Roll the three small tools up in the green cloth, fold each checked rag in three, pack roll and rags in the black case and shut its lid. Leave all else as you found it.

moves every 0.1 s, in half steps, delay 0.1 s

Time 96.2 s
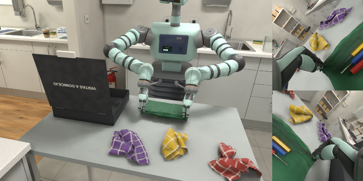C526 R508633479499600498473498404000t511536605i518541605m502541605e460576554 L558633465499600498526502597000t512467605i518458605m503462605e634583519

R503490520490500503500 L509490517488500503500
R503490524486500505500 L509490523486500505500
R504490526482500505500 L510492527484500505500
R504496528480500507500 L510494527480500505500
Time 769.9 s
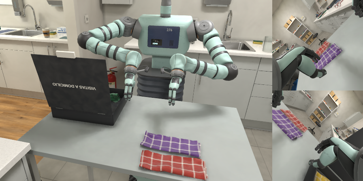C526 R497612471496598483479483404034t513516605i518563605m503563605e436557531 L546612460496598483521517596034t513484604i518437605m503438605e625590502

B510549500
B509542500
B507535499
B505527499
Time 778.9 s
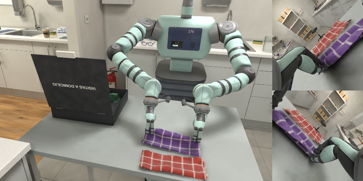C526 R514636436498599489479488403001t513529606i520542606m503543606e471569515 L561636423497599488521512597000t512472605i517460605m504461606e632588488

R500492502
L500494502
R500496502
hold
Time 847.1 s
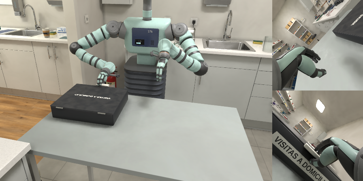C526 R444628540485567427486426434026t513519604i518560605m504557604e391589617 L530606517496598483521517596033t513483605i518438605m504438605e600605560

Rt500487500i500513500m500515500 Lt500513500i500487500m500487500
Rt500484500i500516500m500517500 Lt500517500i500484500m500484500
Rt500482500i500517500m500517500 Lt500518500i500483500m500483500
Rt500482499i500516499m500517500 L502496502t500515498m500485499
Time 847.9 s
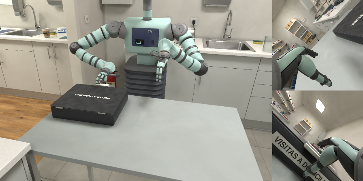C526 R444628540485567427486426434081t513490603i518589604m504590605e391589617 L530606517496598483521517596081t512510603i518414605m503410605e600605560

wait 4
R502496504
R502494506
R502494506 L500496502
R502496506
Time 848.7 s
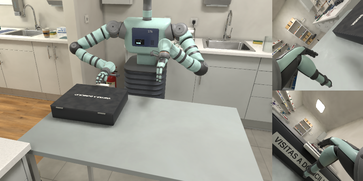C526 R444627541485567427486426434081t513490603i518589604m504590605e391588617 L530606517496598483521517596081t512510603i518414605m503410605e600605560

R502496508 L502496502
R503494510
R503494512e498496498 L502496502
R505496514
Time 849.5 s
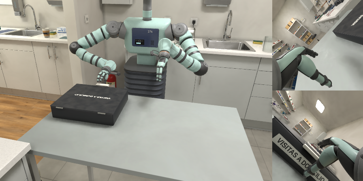C526 R445626546485567427486426434081t513490603i518589604m504590605e390588619 L530605517496598483521517596081t512510603i518414605m503410605e599605559

R503490514
L502496502
hold
hold
hold
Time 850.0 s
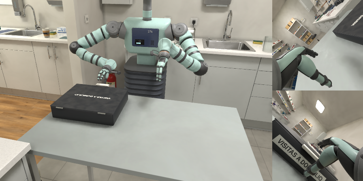C526 R445625547485567427486426434081t513490603i518589604m504590605e390588620 L530605517496598483521517596081t512510603i518414605m503410605e599605559

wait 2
B498500500
B488500500
B473500500
B459500499
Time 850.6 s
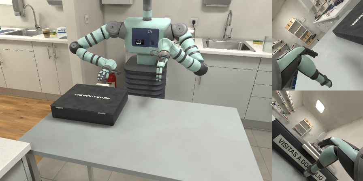C526 R446626549485568428486426434081t513490603i518589604m504590605e391588626 L531606519497599484521517596081t512510603i518413605m503410605e601605565

B451500499
B451500499
B457500499
B469500500
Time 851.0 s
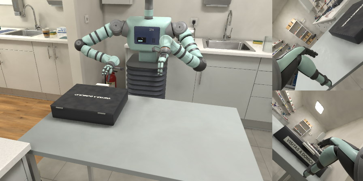C526 R450625573484566427486425435081t513490603i518589604m504590605e395588647 L535604543496598482521518596081t512510603i518413605m503410605e604605585

R499504486 B485500500
hold
hold
hold
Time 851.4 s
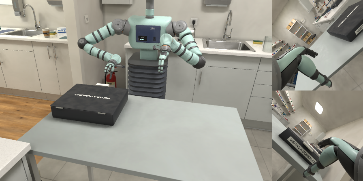C526 R451625577484567427486426435081t513490603i518589604m504590605e396589650 L536605547496598483521517596081t512510603i518413605m503410605e605605589

hold
hold
hold
hold
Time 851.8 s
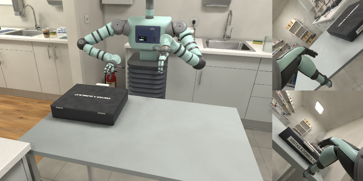C526 R451625578484567427486426435081t513490603i518589604m504590605e396588650 L536605548496598483521518596081t512510603i518412605m503410605e605605589

hold
hold
hold
hold
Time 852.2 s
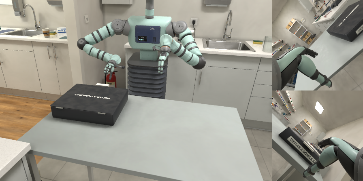C526 R451626577484567428486426434081t513490603i518589604m504590605e396588650 L536605547496599483521517596081t512510603i518412605m503410605e605605589

hold
hold
hold
hold
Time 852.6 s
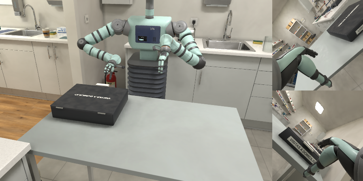C526 R451625577484567427486426435081t513490603i518589604m504590605e396588650 L536605547496598483521517596081t512510603i518412605m503410605e605605589

hold
hold
hold
hold
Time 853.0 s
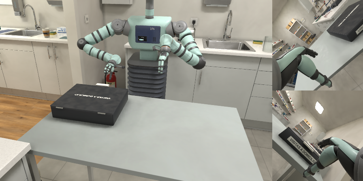C526 R451625577484567427486426435081t513490603i518589604m504590605e396588650 L536605547496598483521517596081t512510603i518412605m503410605e605605589

hold
hold
hold
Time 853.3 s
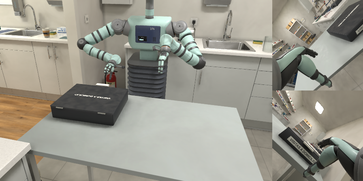C526 R451625577484567427486426434081t513490603i518589604m504590605e396588650 L536605547496598483521517596081t512510603i518412605m503410605e605605589

hold
hold
hold
hold
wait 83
done
